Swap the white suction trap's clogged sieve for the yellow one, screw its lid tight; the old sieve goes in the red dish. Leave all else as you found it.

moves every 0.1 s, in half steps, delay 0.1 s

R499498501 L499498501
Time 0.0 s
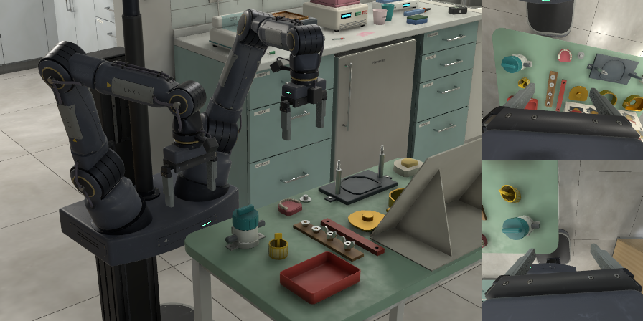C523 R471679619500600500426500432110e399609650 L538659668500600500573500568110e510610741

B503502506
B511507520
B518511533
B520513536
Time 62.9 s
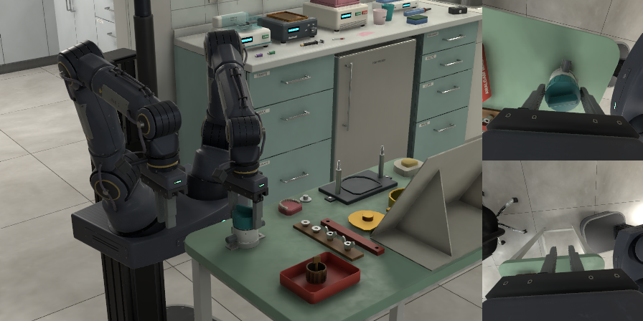C523 R460679589501600500441501580023e410608649 L502704635500600500431500572069e488615707

hold
hold
hold
hold
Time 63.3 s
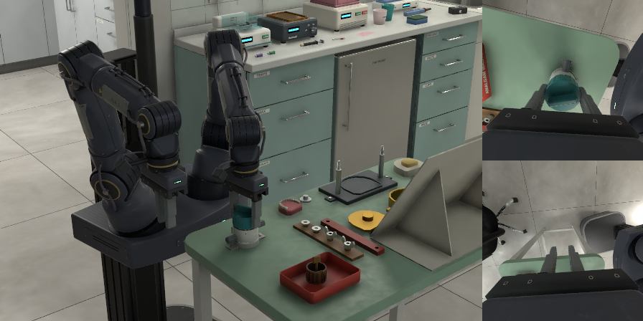C523 R460679589501600500441501580023e410608649 L502704636500600500431500572061e488615707

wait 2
L499500501500548500500
L499500501500594500500
L499500501500612500500
L499500501500612500500
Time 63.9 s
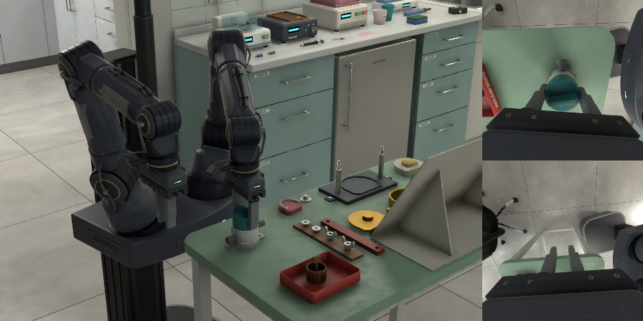C523 R460679589501600500441501580023e410608649 L502704636500600500469500595061e494615708

L500500503500612500500
L500500503501612499500
L500500503501610499500
L500500503501612499500
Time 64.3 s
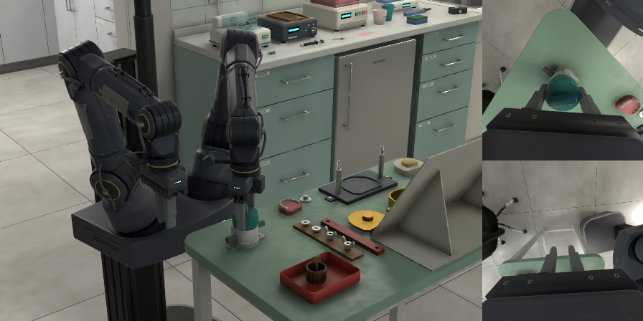C523 R460679589501600500441501580023e410608649 L502704636500600500549500587061e501616709

L500500503501612499500
L500500503500610497500
L500500503500610497500
L500500503500612497500
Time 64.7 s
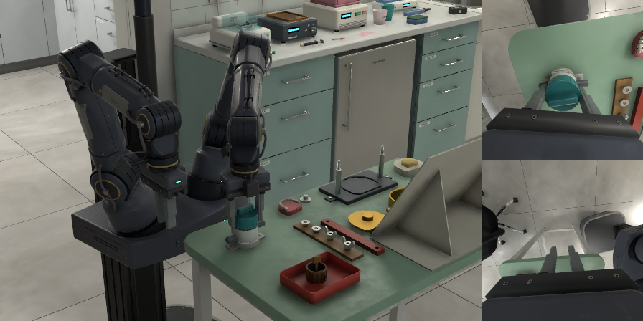C523 R460679589501600500441501580023e410608649 L501704635500600500598500522061e508618709

L500500503500612497500
L500500503500610497500
L500500503500612497500
L500500503500610497500
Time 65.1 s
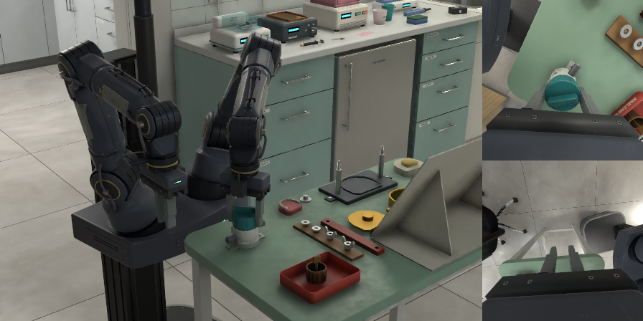C523 R460679589501600500441501580023e410608649 L501704636500600500581500442061e515620709

L500500503499610499500
L500500503499612499500
L500500503499610499500
L500500503499610499500
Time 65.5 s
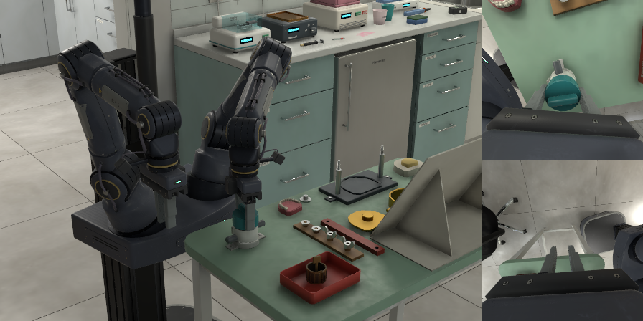C523 R460679589501600500441501580023e410608649 L501704636500600500521500402061e520623708

L500500503499610499500
L501500501499606499500
L501500501499592499500
L501500501499572499500
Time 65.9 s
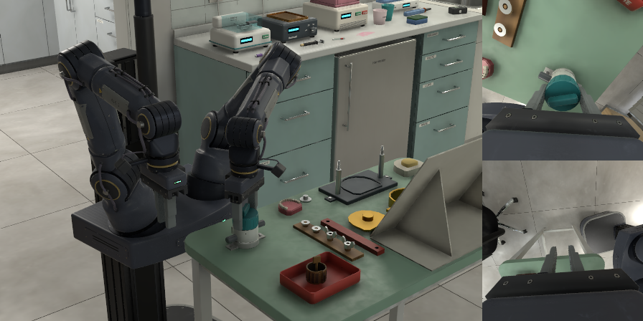C523 R460679589501600500441501580023e410608649 L501704636500600500442500418061e525627708

L501500501499554499500
L501500501499542499500
L501500501499534499500
L501500501499526499500
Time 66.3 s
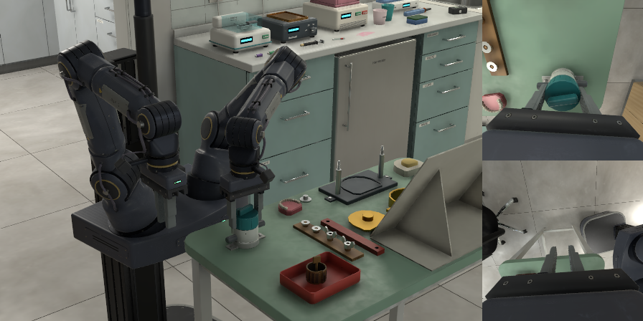C523 R460679589501600500441501580023e410608649 L501704636500600500412500453061e529629707

L501500501499518499500
L501500501499514499500
L501500501499510499500
L501500501499508499500
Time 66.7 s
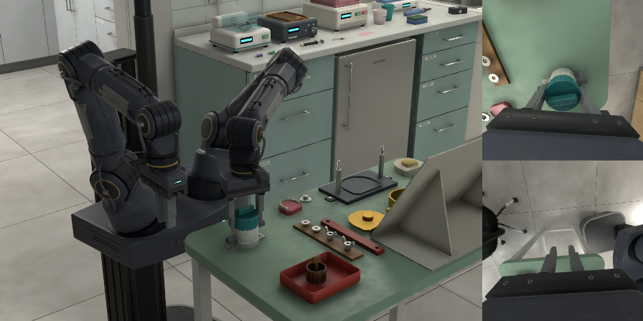C523 R460679589501600500441501580023e410608649 L501704636500600500407500464061e529630707

L501500501499510499500
L500498503500500500500
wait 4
L500498503500500500521
hold
hold
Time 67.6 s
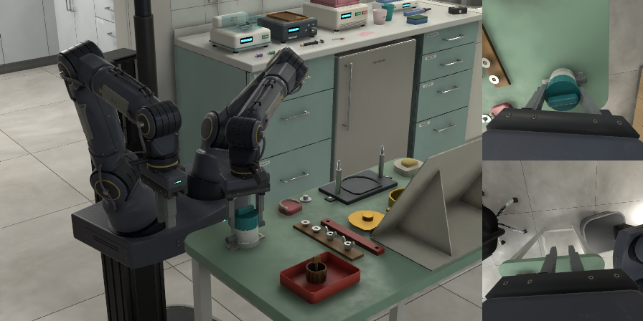C523 R460679589501600500441501580023e410608649 L501704636500600500407500464061e529630707

hold
hold
hold
L499498501
L499484501
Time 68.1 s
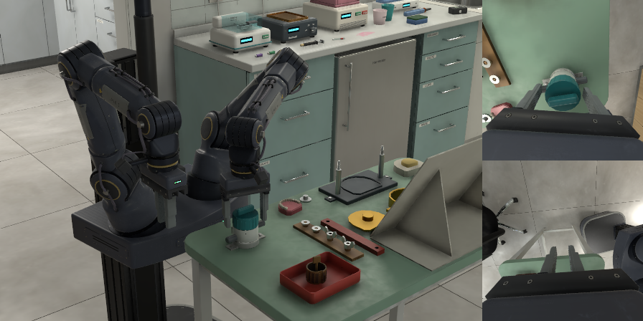C523 R460679589501600500441501580023e410608649 L502704636500600500407500464082e529630707

L500468503
L499446504
L500430506
L507422522
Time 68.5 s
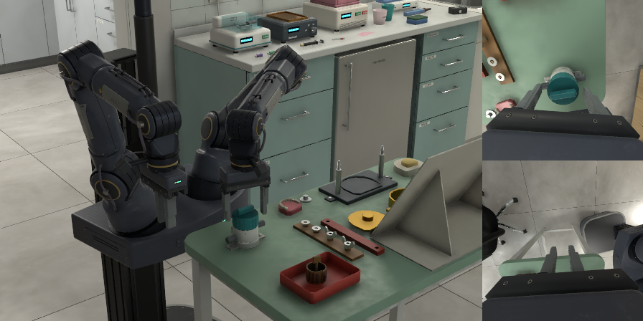C523 R460679589501600500441501580023e410608649 L501696636500600500407500464082e527627709

L515430543
L529450569
L536468589
L538478593
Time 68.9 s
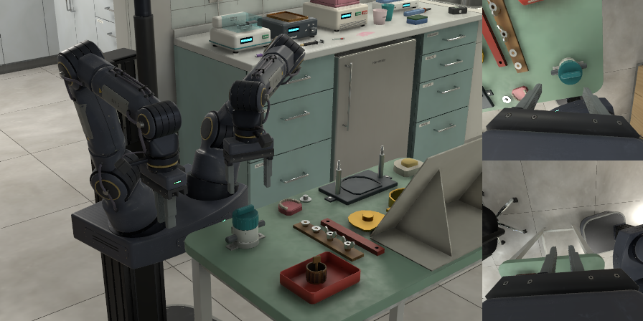C523 R460679589501600500441501580023e410608649 L506683647500600500407500464082e529620725

L534482585
L523488561
L515492540
L507496519
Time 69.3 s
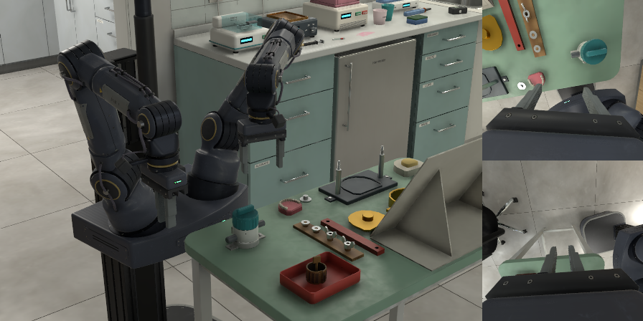C523 R460679589501600500441501580023e410608649 L513680662500600500407500464082e528616740

hold
L500498503
hold
hold
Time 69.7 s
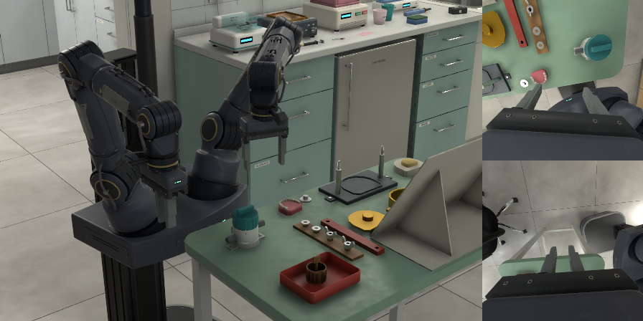C523 R460679589501600500441501580023e410608649 L514679663500600500407500464082e528616740

hold
hold
hold
hold
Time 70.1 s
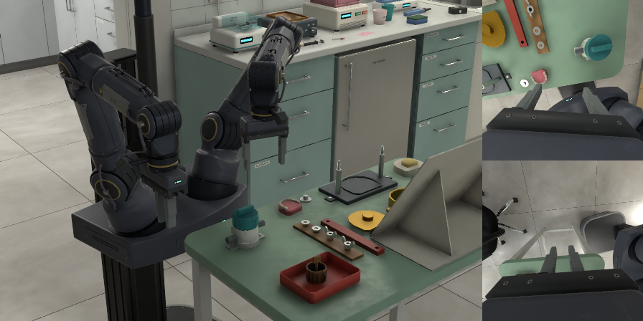C523 R460679589501600500441501580023e410608649 L514679663500600500407500464082e528616740

hold
hold
hold
hold
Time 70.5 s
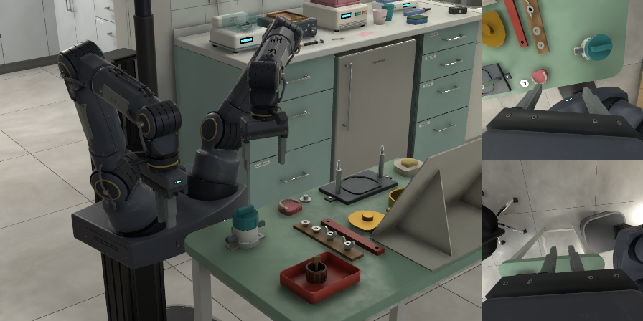C523 R460679589501600500441501580023e410608649 L514679663500600500407500464082e528616740

done
